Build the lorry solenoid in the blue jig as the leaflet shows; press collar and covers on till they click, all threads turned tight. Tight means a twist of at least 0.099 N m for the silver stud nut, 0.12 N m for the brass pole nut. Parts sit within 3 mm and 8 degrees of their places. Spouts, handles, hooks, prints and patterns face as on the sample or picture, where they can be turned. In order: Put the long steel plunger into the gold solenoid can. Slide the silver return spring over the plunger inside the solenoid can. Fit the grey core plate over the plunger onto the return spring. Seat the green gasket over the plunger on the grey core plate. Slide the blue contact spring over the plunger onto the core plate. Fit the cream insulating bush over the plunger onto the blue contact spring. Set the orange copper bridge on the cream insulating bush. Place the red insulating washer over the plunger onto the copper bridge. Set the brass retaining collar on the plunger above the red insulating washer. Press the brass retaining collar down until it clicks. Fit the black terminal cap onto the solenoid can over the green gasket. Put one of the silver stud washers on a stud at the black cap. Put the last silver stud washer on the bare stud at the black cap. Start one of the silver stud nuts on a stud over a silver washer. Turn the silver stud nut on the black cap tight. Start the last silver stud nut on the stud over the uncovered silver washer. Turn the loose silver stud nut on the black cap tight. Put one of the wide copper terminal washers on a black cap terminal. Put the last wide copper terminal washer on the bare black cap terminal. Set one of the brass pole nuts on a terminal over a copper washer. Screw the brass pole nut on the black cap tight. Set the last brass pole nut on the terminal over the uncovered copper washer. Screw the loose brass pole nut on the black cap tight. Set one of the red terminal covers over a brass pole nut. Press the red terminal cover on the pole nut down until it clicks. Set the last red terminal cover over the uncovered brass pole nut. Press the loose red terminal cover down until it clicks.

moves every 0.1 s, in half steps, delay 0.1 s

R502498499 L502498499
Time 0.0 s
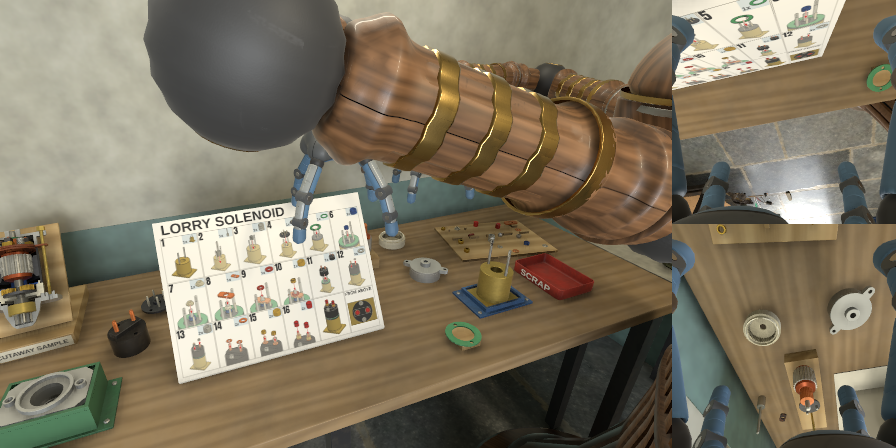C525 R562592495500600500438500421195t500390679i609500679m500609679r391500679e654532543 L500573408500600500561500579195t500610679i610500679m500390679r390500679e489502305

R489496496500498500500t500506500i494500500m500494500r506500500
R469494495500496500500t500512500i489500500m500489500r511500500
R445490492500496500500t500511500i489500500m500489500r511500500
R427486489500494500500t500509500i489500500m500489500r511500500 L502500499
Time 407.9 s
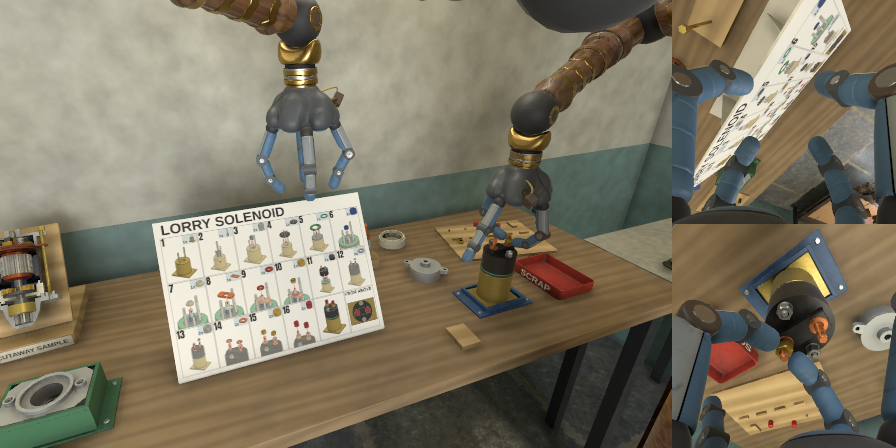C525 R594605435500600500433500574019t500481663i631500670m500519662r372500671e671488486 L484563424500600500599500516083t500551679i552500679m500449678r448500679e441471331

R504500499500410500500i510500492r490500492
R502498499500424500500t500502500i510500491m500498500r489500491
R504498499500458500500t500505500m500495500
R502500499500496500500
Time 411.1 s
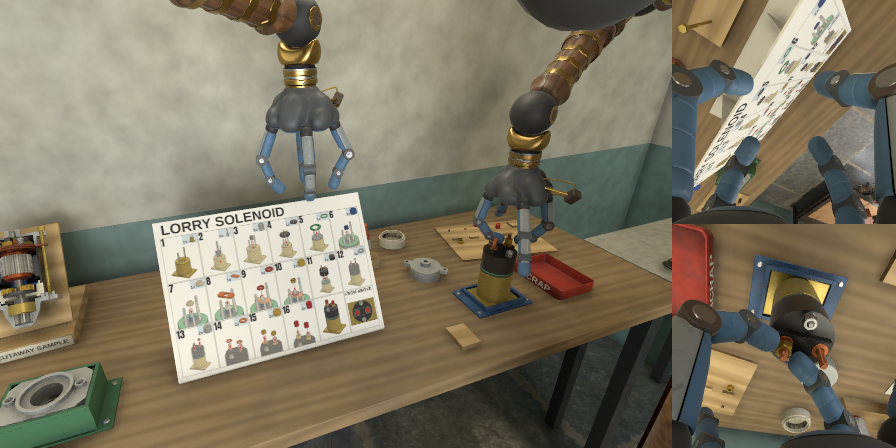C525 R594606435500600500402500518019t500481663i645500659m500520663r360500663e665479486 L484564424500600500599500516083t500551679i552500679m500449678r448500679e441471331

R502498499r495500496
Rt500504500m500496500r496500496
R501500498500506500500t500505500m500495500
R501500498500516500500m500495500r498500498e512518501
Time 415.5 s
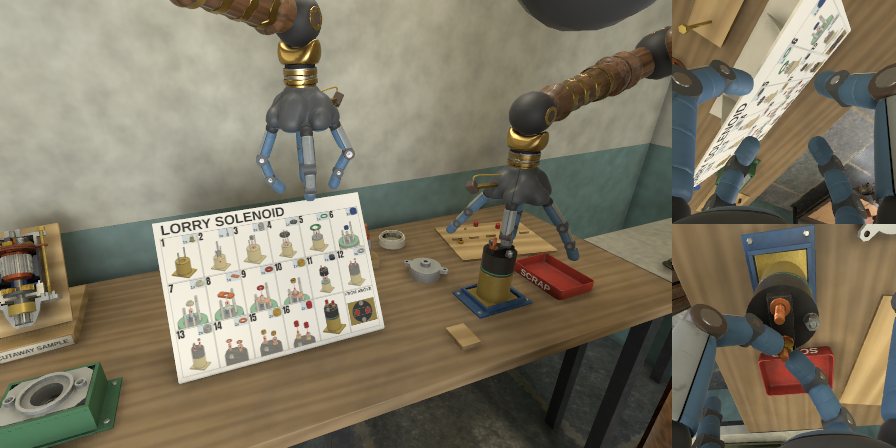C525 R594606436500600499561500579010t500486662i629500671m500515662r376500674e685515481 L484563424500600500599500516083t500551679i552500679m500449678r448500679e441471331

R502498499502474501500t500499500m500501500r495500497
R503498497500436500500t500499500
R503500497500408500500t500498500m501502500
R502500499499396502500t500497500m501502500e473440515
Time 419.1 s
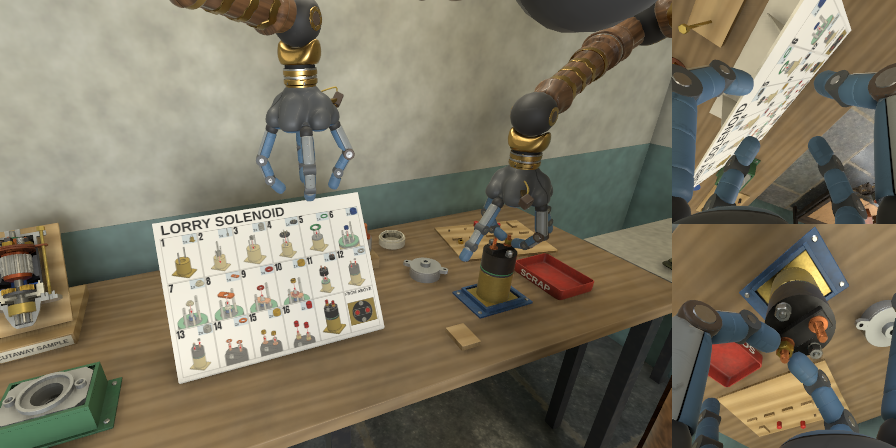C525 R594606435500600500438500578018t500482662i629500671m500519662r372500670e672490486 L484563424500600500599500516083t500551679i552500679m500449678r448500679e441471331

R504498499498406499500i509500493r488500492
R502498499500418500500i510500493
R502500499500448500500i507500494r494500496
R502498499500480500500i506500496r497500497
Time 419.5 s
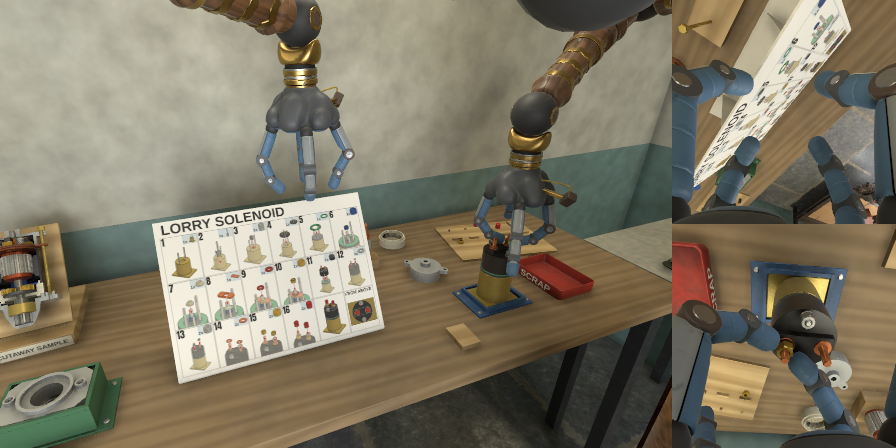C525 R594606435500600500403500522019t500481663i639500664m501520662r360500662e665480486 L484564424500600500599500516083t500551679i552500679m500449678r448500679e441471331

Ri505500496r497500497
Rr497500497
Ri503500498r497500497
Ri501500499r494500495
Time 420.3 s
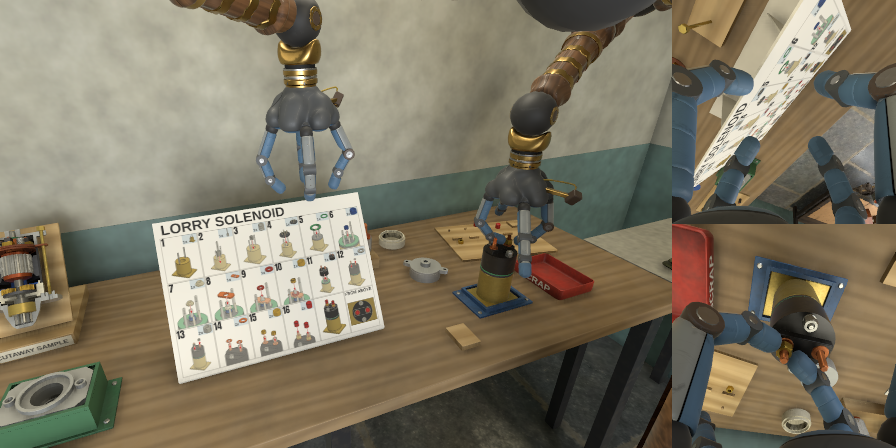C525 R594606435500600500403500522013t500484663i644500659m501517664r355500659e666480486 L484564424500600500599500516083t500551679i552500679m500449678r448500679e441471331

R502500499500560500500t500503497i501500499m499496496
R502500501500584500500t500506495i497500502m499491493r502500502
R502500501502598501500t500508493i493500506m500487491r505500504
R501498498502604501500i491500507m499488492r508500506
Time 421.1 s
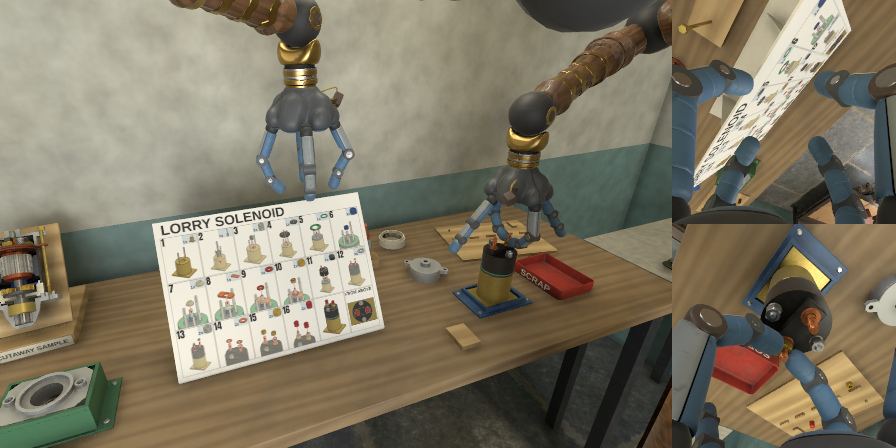C525 R594606435501600500497500600010t500486662i632500669m500515662r368500669e679503484 L484563424500600500599500516083t500551679i552500679m500449678r448500679e441471331

R502498499501602502500i493500504m500489493r503500502
R502498499500582500500i495500503r504500502
R502498499500554500500t500506496i496500502m500491494r502500501
R502500499500516500500t500502499i501500500m500497498r499500499
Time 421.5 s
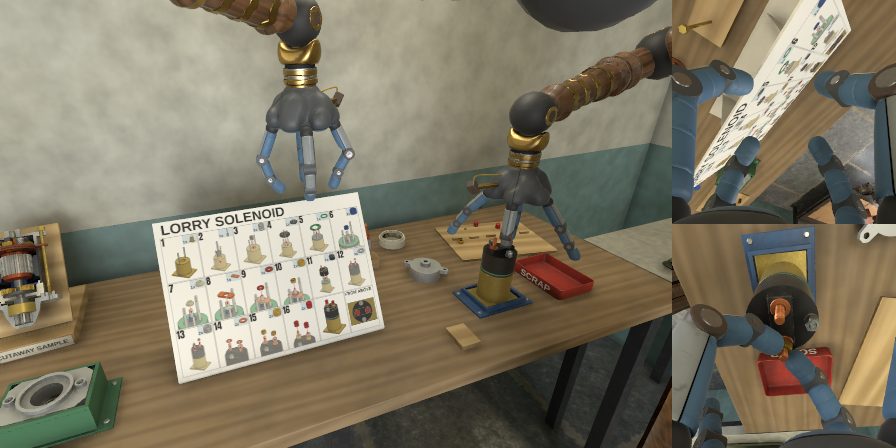C525 R594606436500600499560500580010t500486662i625500673m500515663r374500673e685515481 L484563424500600500599500516083t500551679i552500679m500449678r448500679e441471331

R502500499502478501500t500499500i503500498m500501500r496500498
R502498499502438501500t500499500i503500498e484464512
R503498497500410500500t500498499m500502499
R503500497500398500500t500498499m501502499
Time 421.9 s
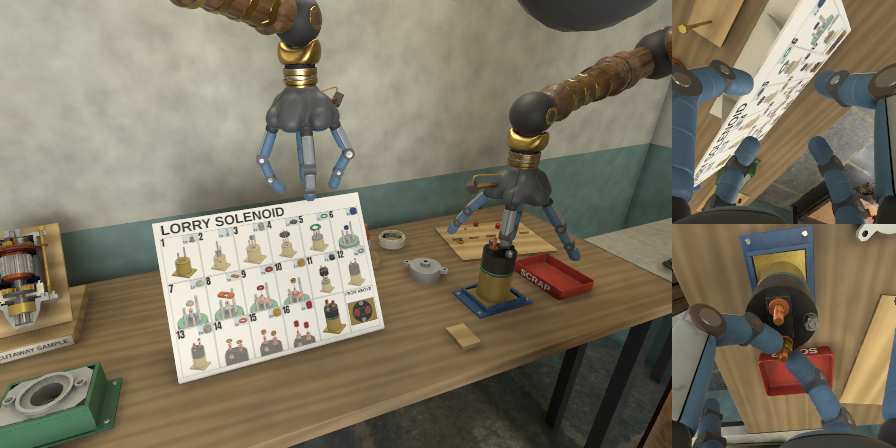C525 R594606436500600500537500593013t500484663i626500672m499517663r370500670e681508483 L484564424500600500599500516083t500551679i552500679m500449678r448500679e441471331

R502500499500396500500t500497499m501502499
R502498499498394499500t500498500m501502500e469438512
R502498499498394499500
R502498499499396502500i509500494r494500495
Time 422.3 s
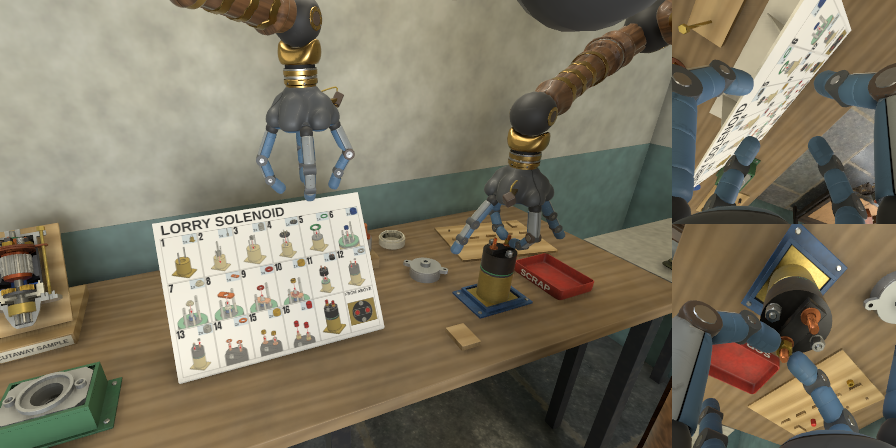C525 R594606435500600500459500591018t500481662i627500672m500519662r370500671e674493486 L484564424500600500599500516083t500551679i552500679m500449678r448500679e441471331

R504498499500396500500i514500490r490500492
R504498499500402500500i515500489r491500493e468452501
R502498499500414500500t500499501i511500491r491500493
R504500499498440499500t500504501i508500494m500495501r487500489
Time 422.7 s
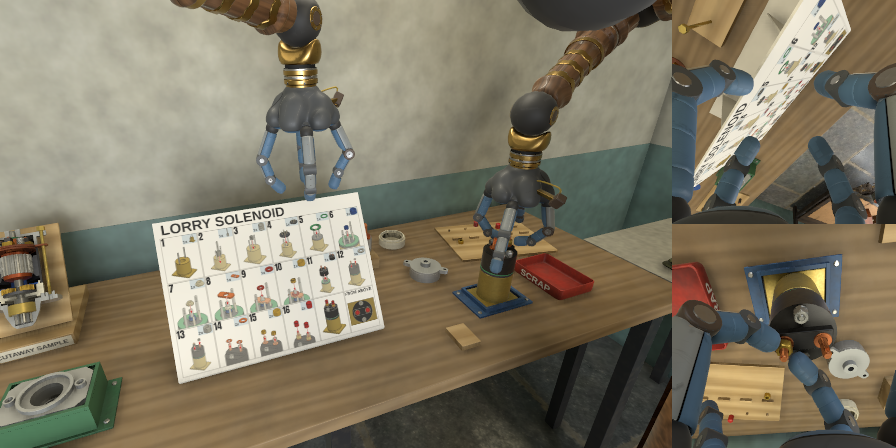C525 R594606435500600500408500538019t500481662i640500662m500520663r366500668e667482486 L484564424500600500599500516083t500551679i552500679m500449678r448500679e441471331

R502500499500478500500m500495500
R502500499500514500500t500505500m500495500
R503498497500542500500t500501499m500499499
R502500499500566500500t500503497i498500502m500495496r496500496
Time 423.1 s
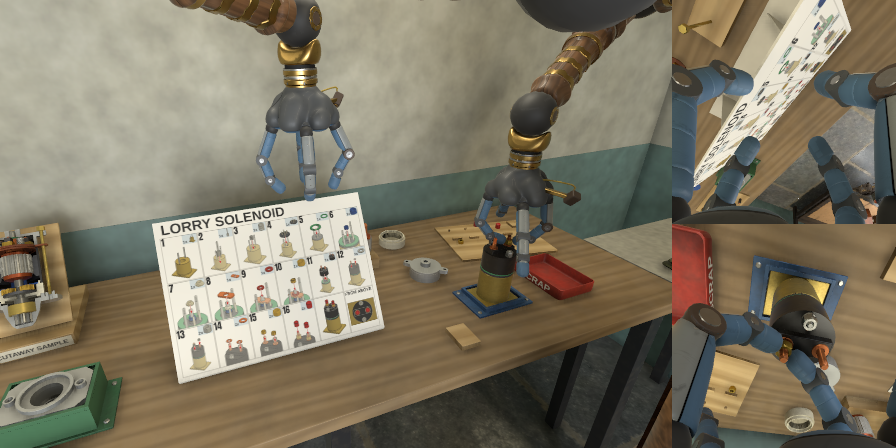C525 R594606435500600500404500530012t500485664i646500657m500517664r359500662e667482486 L484564424500600500599500516083t500551679i552500679m500449678r448500679e441471331

R501500498500588500500t500506495i494500505m500490492r501500500
R502500499500602500500t500507495i492500507m499487491r505500504
R502498499500604500500i492500506r506500505e539562495
R502498499502604501500i492500506r505500503
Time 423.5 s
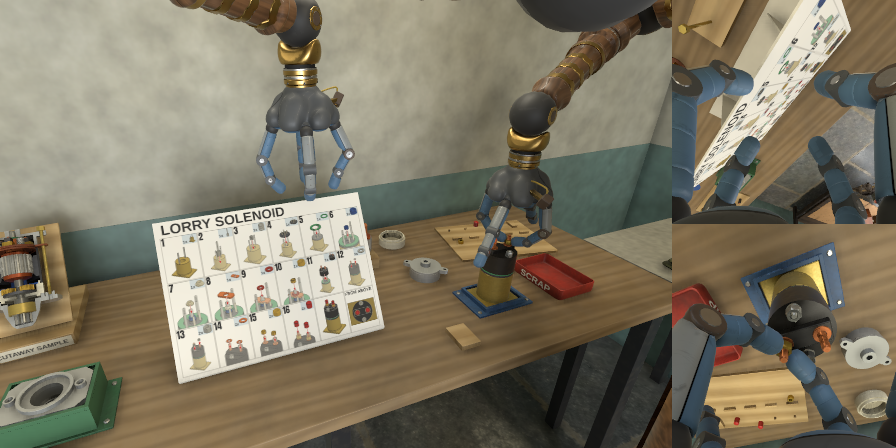C525 R594606435500600500445500583010t500486662i640500663m500516662r365500667e675494486 L484563424500600500599500516083t500551679i552500679m500449678r448500679e441472331

R502498499502604501500t500507495i492500506r503500502
R502498499500604500500i492500505r503500502e535566485
R502500499500604500500i492500505m500488492r506500504
R502500499502600501500i493500505
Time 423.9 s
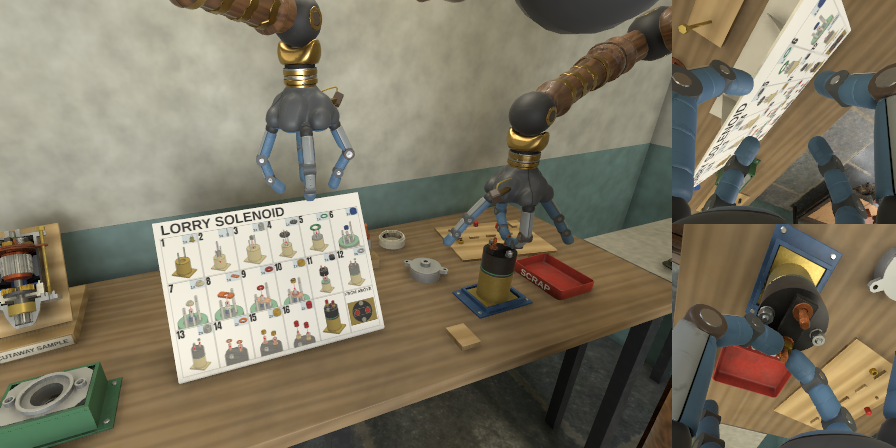C525 R593606436500600499521500598010t500486662i630500670m500515663r369500670e682508483 L484563424500600500599500516083t500551679i552500679m500449678r448500679e441471331

R504500499502578501500i492500505r503500502
R502500499502548501500t500505497i495500503m500492494
R503500497500508500500t500501499i501500499m500498498r498500499
R503500497500470500500t500499500i505500496m500501500e494484507
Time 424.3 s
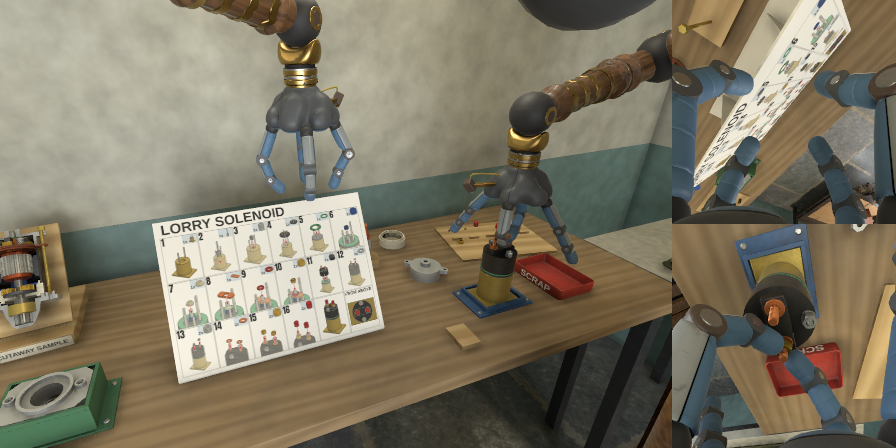C525 R593606436500600500565500576010t500486662i622500675m500515663r373500672e684514481 L484563424500600500599500516083t500551679i552500679m500449678r448500679e441471331

R503500497500432500500t500498500m500501500
R503498497500406500500t500498500i503500498m500502500e474444517
R502498499499396502500t500497500m501502500
R502498499499394502500m501502499
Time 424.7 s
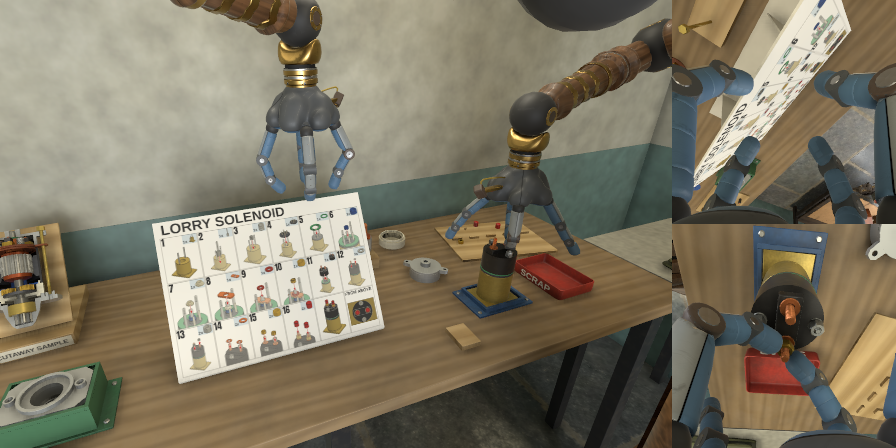C525 R594606435500600500515500599015t500484662i628500671m499518663r372500672e680503484 L484564424500600500599500516083t500551679i552500679m500449678r448500679e441471331

R502498499500394500500
R502500499500396500500e466440509
R502498499500396500500i505500497r495500496
R504498499500396500500t500499500i511500492r490500493e466448503
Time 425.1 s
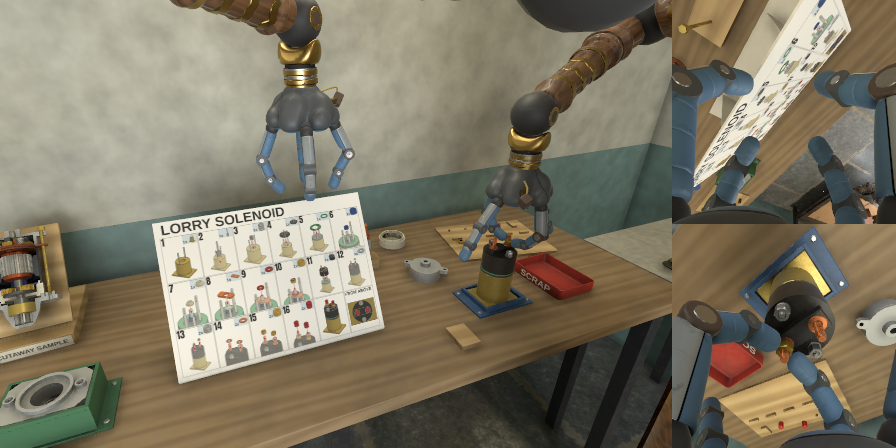C525 R594606435500600500439500579018t500482662i629500671m500519662r372500671e672489486 L484563424500600500599500516083t500551679i552500679m500449678r448500679e441471331

R504498499500404500500i513500490
R502498499498416499500t500500501i513500489m500500501r484500487
R502500499500448500500t500504501i509500493m500496501
R502500499500486500500
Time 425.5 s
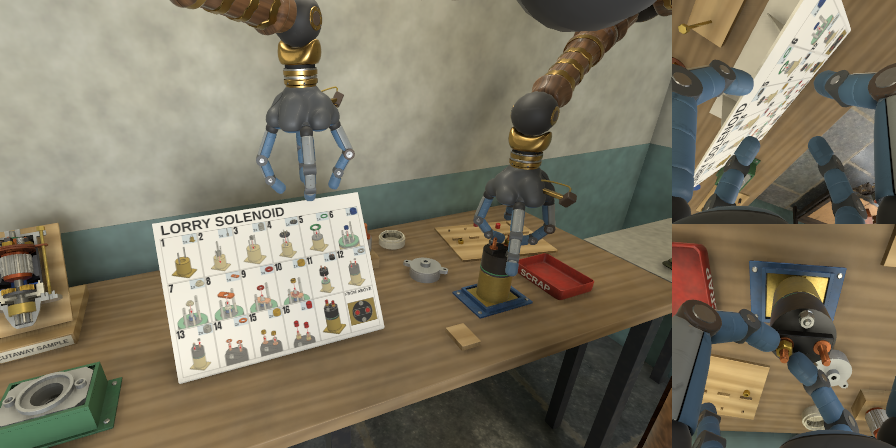C525 R594606435500600500403500523019t500481663i643500660m500519663r362500664e666480486 L484563424500600500599500516083t500551679i552500679m500449678r448500679e441471331

R504500499500520500500t500505500m500495500
R502500501500546500500m500499499
R502500499500572500500t500503497i499500501m500495496
R502500499500592500500t500505495i495500504m499491493r500500499
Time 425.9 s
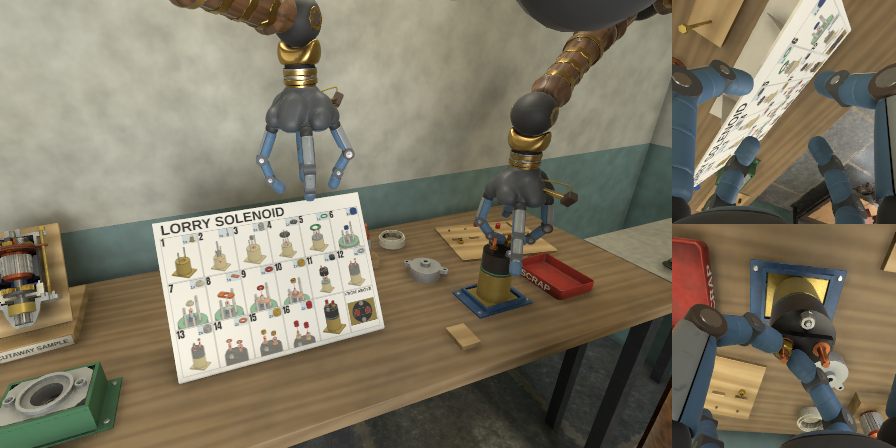C525 R594606435500600500410500543012t500485664i646500657m500517664r359500662e669485486 L484563424500600500599500516083t500551679i552500679m500449678r448500679e441471331

R502500499500602500500t500507493i491500507m499487490r504500503e538562497
R502498499500604500500t500507495i492500507m499487491r507500505
R502498499500606500500i492500506r506500504
R502498499502606501500i492500506r503500502e534562489
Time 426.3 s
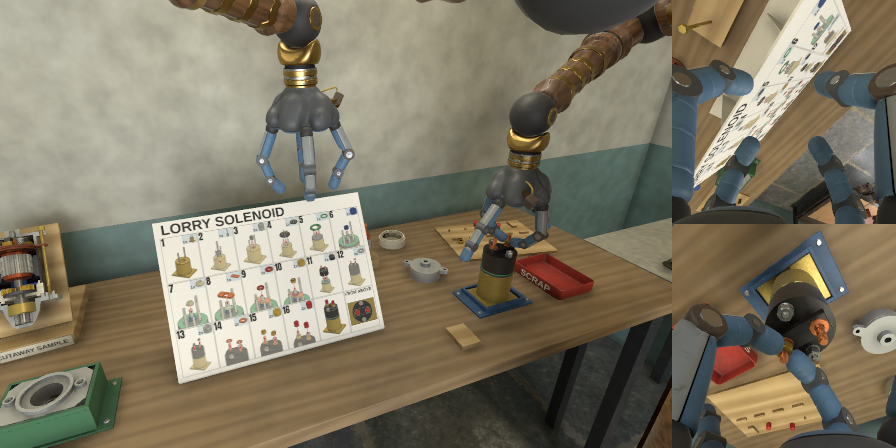C525 R594606435500600500466501594010t500486662i639500664m500516662r368500669e677498485 L484564424500600500599500516083t500551679i552500679m500449678r448500679e441472331

R502498499502604501500i492500506r500501500
R502498499500604500500i497500502r498500499
R502498499500594500500e528560483
R504500499502572501500
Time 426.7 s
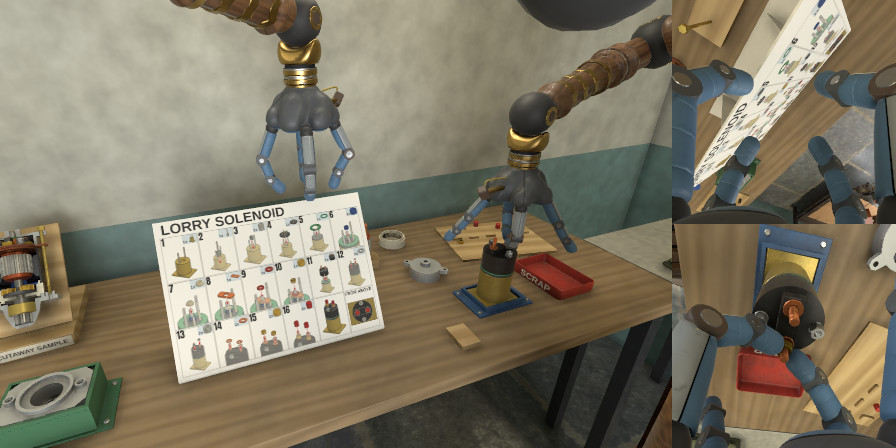C525 R594606436500600499543500590010t500486662i629500671m501515663r373500672e684512482 L484563424500600500599500516083t500551679i552500679m500449678r448500679e441471331

R502500499502540501500t500504497m499493495r499500500
R503498497500500500500t500501499m500499499r502500501
R503498497500462500500t500499500m500501500
R503498497500426500500t500498500m500502500e479456515
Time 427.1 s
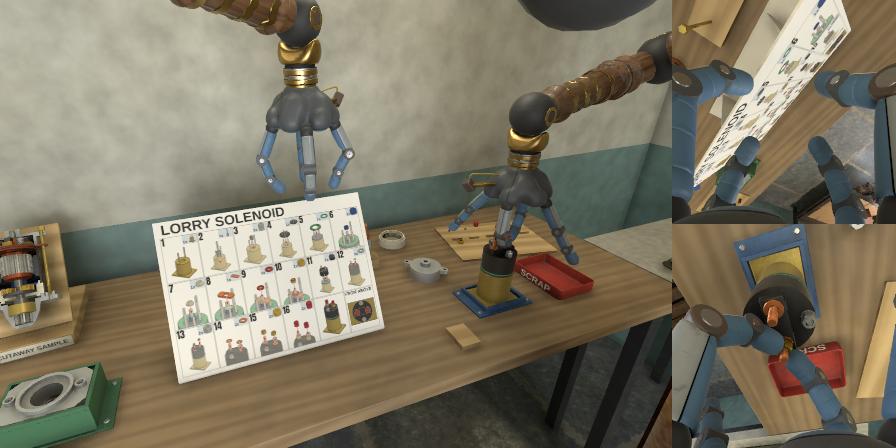C525 R594606436500600500559500581011t500486663i629500671m500516663r374500673e684512482 L484563424500600500599500516083t500551679i552500679m500449678r448500679e441471331

R503500497500402500500t500498500m500502500
R502500499499396502500t500497500m501502500
R502498499499396502500m501502499
R502498499500396500500e468438511
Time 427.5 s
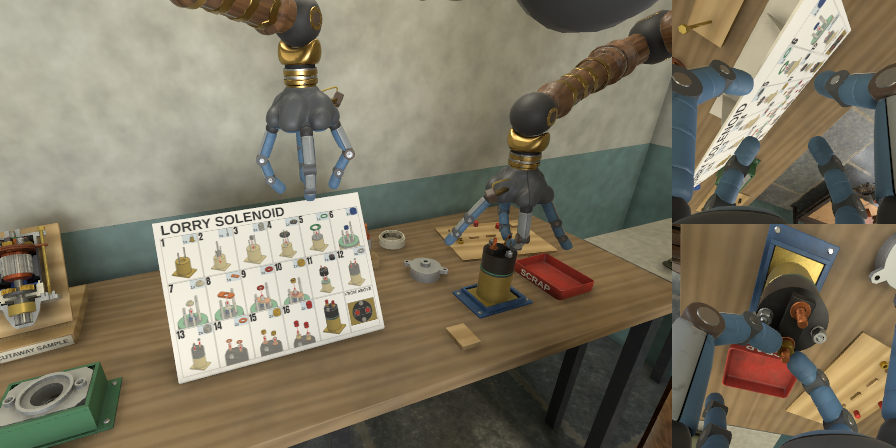C525 R594606435500600500491500600017t500483663i629500671m500519663r378500675e677499485 L484564424500600500599500516083t500551679i552500679m500449678r448500679e441471331

R504498499500396500500t500499500i502500499r493500496
R504498499500396500500t500499500i508500494r489500493
R502498499500396500500i511500492r484500488e465444505
R502500499500406500500r488500491
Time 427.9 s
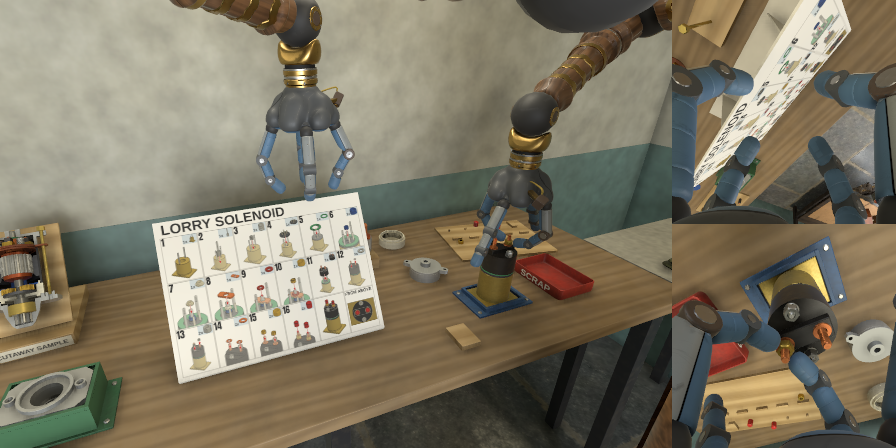C525 R594606435500600500422500563019t500481663i633500668m501520662r372500671e669486486 L484564424500600500599500516083t500551679i552500679m500449678r448500679e441471331

R502500499498420499500i509500492r493500495
R504498499498452499500i506500494r487500489
R502498499500484500500
Rr491500492
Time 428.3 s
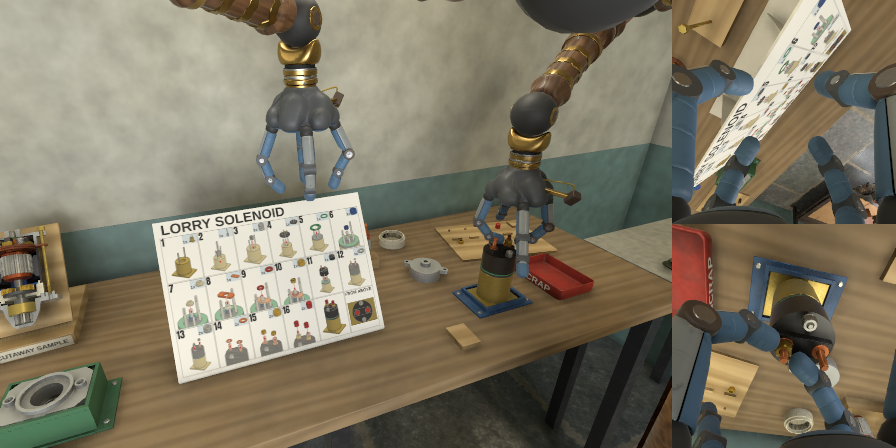C525 R594606435500600500402500519019t500481663i640500663m501520662r362500664e665479486 L484564424500600500599500516083t500551679i552500679m500449678r448500679e441471331

Ri508500493r493500494
R502498499500500500500r497500497
Ri505500496r495500496
R502500501500502500500t500505500i502500498m499496500
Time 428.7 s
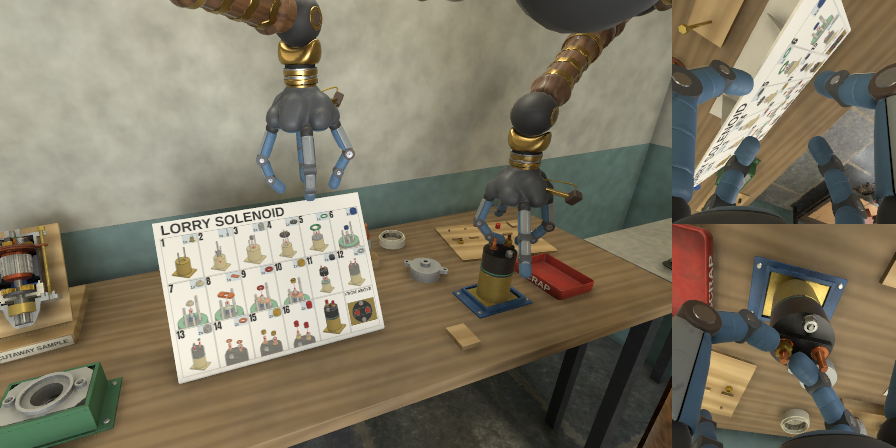C525 R594606435500600500402500519019t500481663i646500658m501520662r357500660e665479486 L484563424500600500599500516083t500551679i552500679m500449678r448500679e441471331

R502500501500506500500
R502500501500518500500t500505500m500496500r499500499
R502500499500538500500t500499500m500495500
R501500498500562500500t500503498i499500501m500497498e524538503
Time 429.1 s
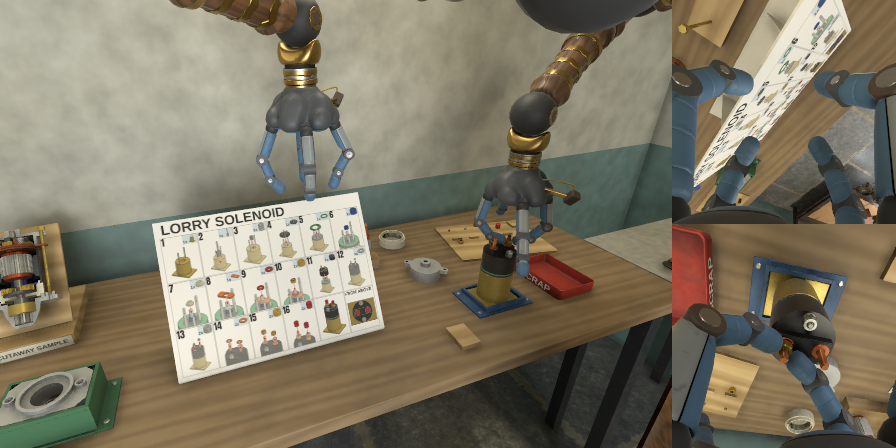C525 R594606435500600500404500529013t500485663i646500657m500517663r355500658e667482486 L484563424500600500599500516083t500551679i552500679m500449678r448500679e441471331

R501500498502586501500t500509493i495500504m499488491r505500504
R502500499502600501500t500515489i493500506m499481484r508500506
R502500499500604500500t500516488i492500506m499479482r508500506e539562495
R502500499500606500500i492500506m501478482r508500506
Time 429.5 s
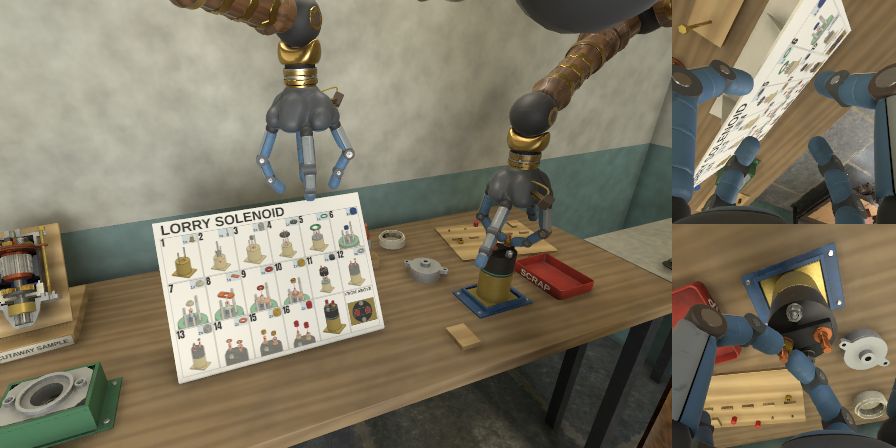C525 R594606435500600500443500582009t500486662i641500662m499515662r360500662e674494486 L484563424500600500599500516083t500551679i552500679m500449678r448500679e441471331

R502500501502604501500i492500506r508500506
R502500501502604501500i492500505r508500505e535566487
R502500501500604500500i492500505r508500505
R504500499500600500500i492500505r508500505
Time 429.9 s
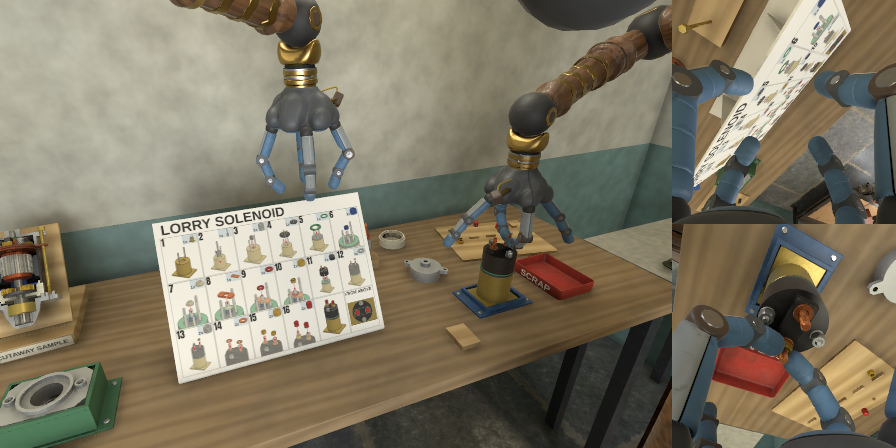C525 R593606435500600500519500598009t500487662i631500668m498515662r369500669e681508483 L484564423500600500599500516083t500551679i552500679m500449678r448500679e441471331

R504500499502580501500i492500505r508500505
R504500499502552501500t500511491i495500503m502483486r505500503
R504500499500512500500t500504497i501500499m501494496r499500499e506514495
R502500499500474500500t500499500i505500497m500501500r495500497
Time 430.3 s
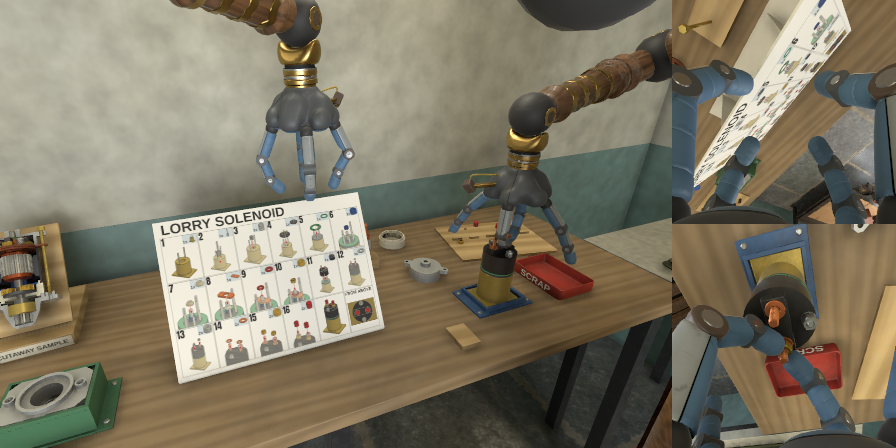C525 R593606436500600500565500576009t500487662i624500673m498515662r377500673e685515481 L484564424500600500599500516083t500551679i552500679m500449678r448500679e441471331

R503500497500434500500
R505500497499406502500t500498500m500502500
R502498499499396502500t500498500m500502500
R502498499500396500500t500497500m501503500e469440514
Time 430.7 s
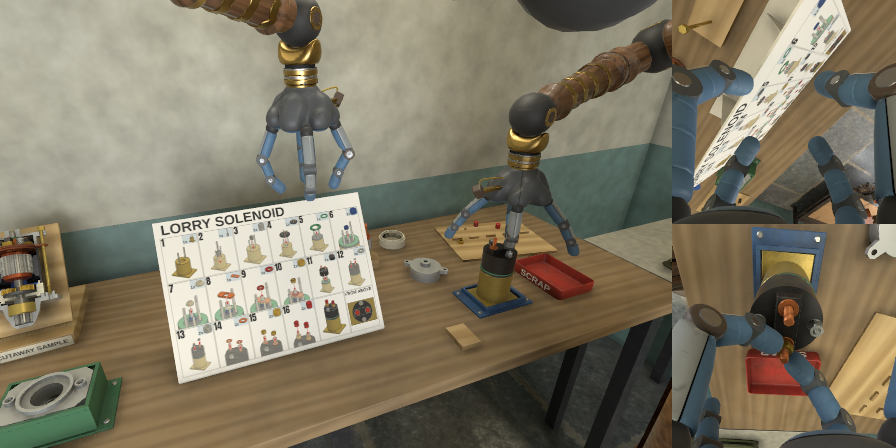C525 R594606436500600500517500599013t500484663i628500670m498517662r372500671e679503484 L484564424500600500599500516083t500551679i552500679m500449678r448500679e441471331

R503498497500396500500t500498499
R505500497500394500500t500498499
R502498499500394500500i502500499r498500499
R502498499498396499500t500499500i509500494r491500494e467442505
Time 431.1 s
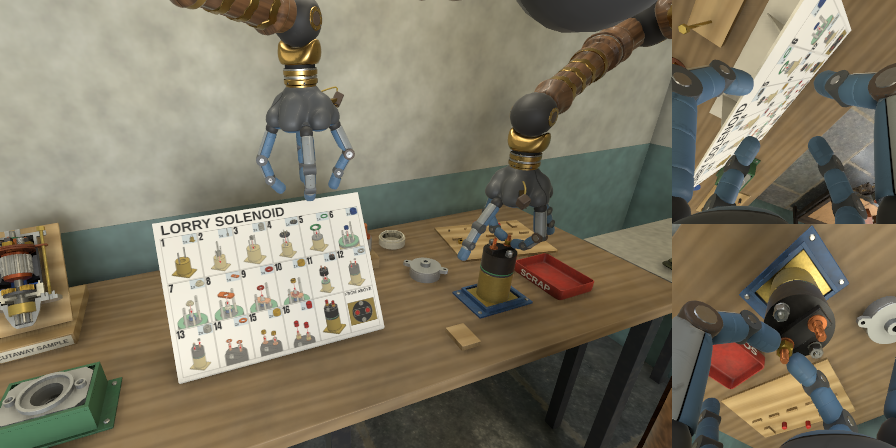C525 R594606435500600501440500580018t500481662i629500670m499519662r372500670e671489486 L484563424500600500599500516083t500551679i552500679m500449678r448500679e441471331

R502498499498404499500i513500491m501500500r487500491
R502498499500414500500t500500501i515500489r484500488
R504498501500444500500t500504501m501496501
R502498499500482500500r494500495
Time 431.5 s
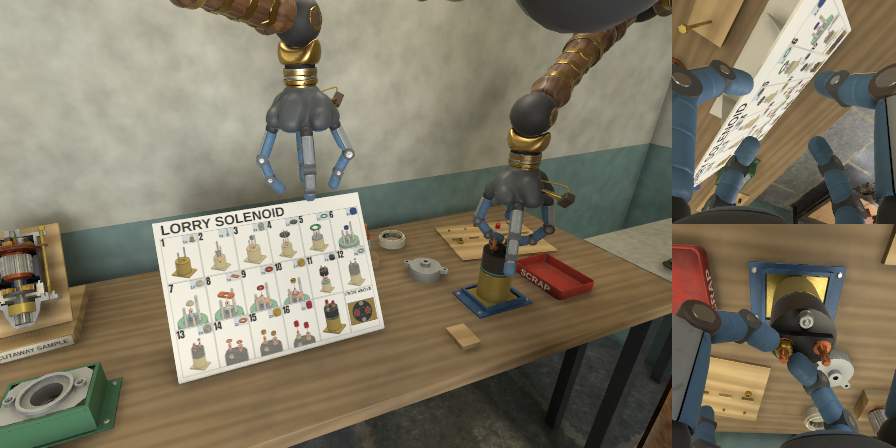C525 R594606435500600500403500524019t500481663i643500661m500519662r357500660e665480486 L484563424500600500599500516083t500551679i552500679m500449678r448500679e441471331

R502500499500518500500t500505500m500495500
R502500499500544500500t500501499m500499499
R502500499500568500500t500506495i498500502m500490492r503500503
R502500499500590500500t500511490i494500505m500482485r507500506e538558498
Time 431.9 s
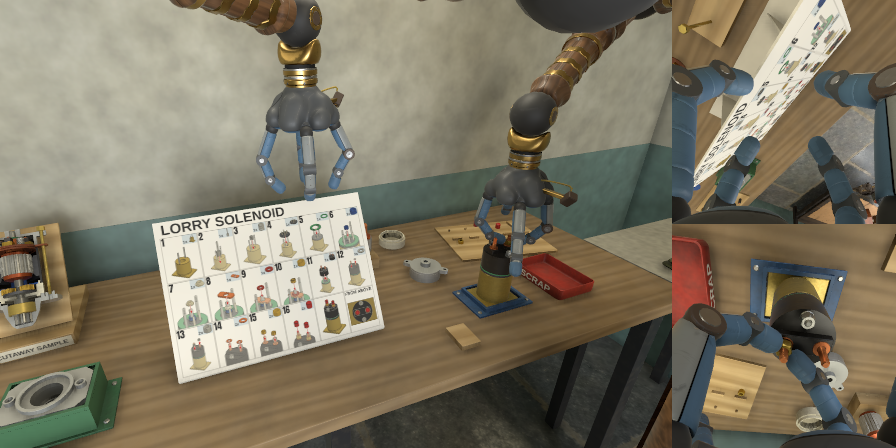C525 R594606435500600500409500542013t500484663i646500658m500517664r354500657e668484486 L484563424500600500599500516083t500551679i552500679m500449678r448500679e441471331

R502500499500602500500t500515488i492500506m499476480r507500506
R502500499500604500500i492500506m499478482r508500506
R502500499502604501500i492500506r508500506
R502500499502606501500i492500506m500477482r508500506
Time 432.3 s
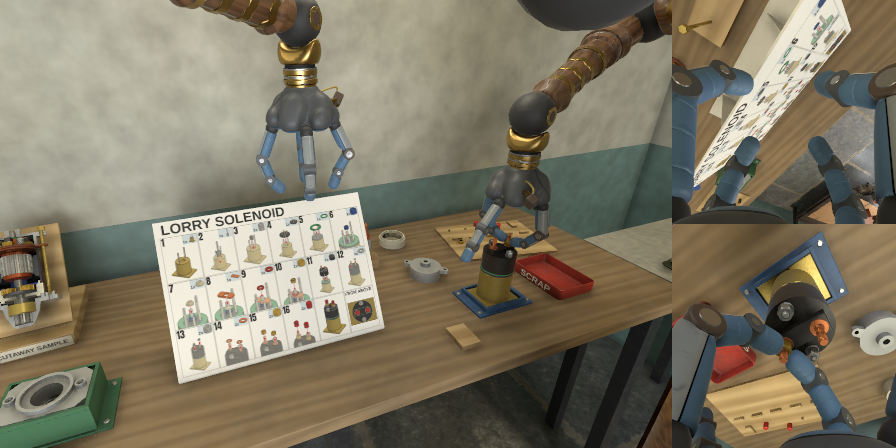C525 R593606435500600500464501593010t500486662i637500665m499516662r362500664e676497485 L484563424500600500599500516083t500551679i552500679m500449678r448500679e441471331

R504500499500606500500i492500505r508500505e537568486
R504500499500604500500i492500505r508500505
R504500499502596501500i492500505m503478481r508500505
R505500497502574501500i492500505r508500505
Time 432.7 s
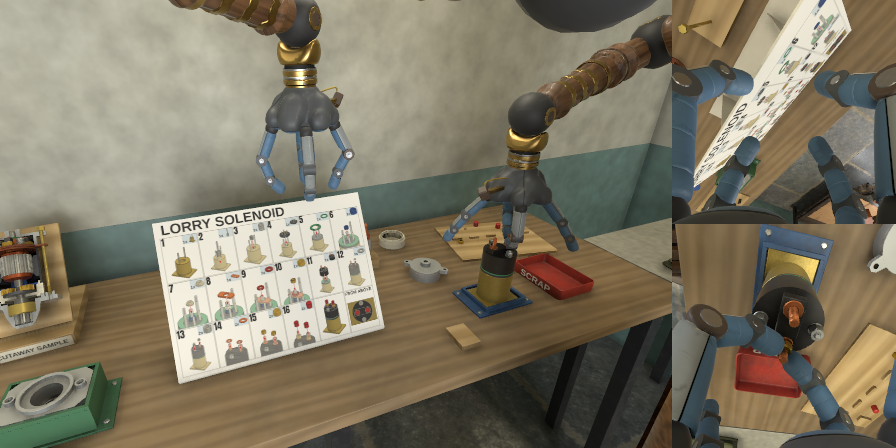C525 R593606436500600500541500591009t500486662i628500671m497515662r372500671e683511482 L484563424500600500599500516083t500551679i552500679m500449678r448500679e441471331

R505500497500544500500t500509493i496500502m503485488r504500502e515532490
R505500497500504500500t500502499i502500498m500496498r498500498
R503500497500466500500t500499500i506500496m500501500r494500497
R503500497500428500500t500498500m500502500
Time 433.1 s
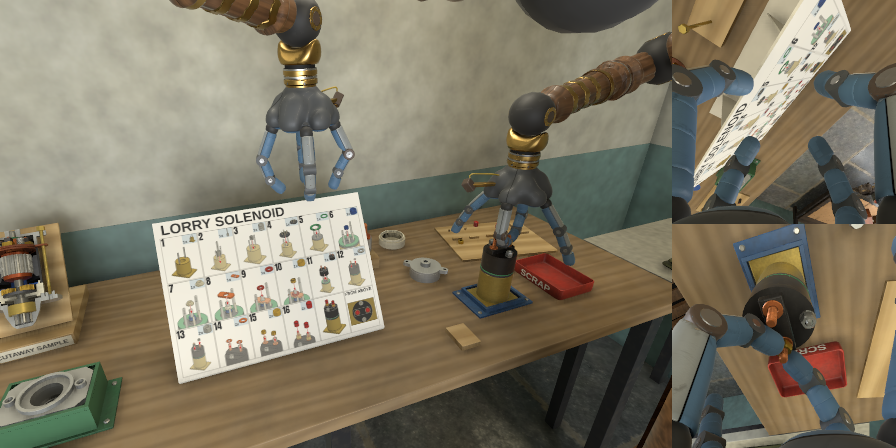C525 R593606436500600500560500580009t500486662i624500673m497515662r376500673e684513482 L484563424500600500599500516083t500551679i552500679m500449678r448500679e441471331

R503500497500404500500t500497500m500502500e474442517
R502498499499394502500t500497500m500502500
R502498499499394502500m500502500r499500499
R503498497500396500500r498500498
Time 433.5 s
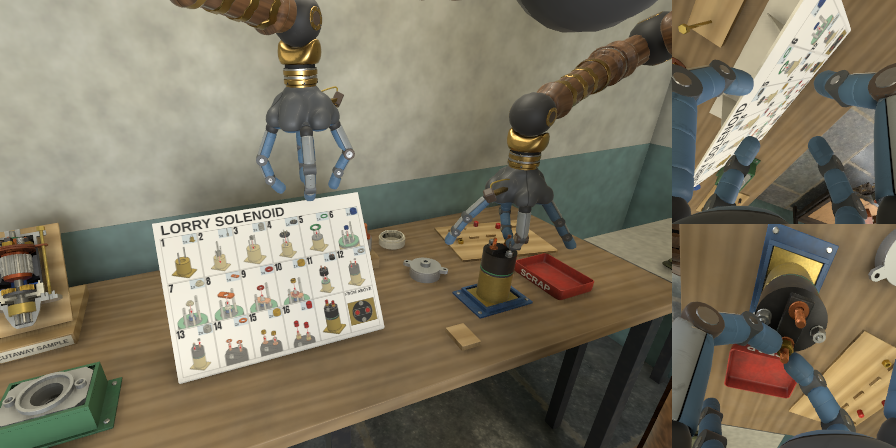C525 R594606436500600500492500600015t500483662i628500671m497518663r371500671e677499485 L484564424500600500599500516083t500551679i552500679m500449678r448500679e441471331

R503500497500396500500r499500499e464442508
R502498499500396500500r501500500
R504498499500396500500i507500496m501501500r495500496
R504498499500404500500t500499501i512500492m502501500r490500492
